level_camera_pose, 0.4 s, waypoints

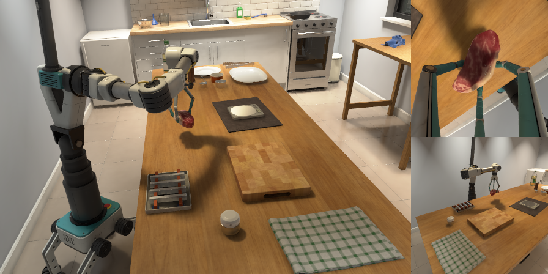R -152 651 1439, -1 100 0, -92 -1 -40, 68, tips 0 -44 201, 32 21 201, -33 20 202. Base. Camera 783, -2 47 88, 100 4 0
R462663610499600500408499460068t500500500i500500500m500500500 B500500500

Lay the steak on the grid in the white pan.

R462662610500600500408500460053t500508499i491493499m509494499 B397447424
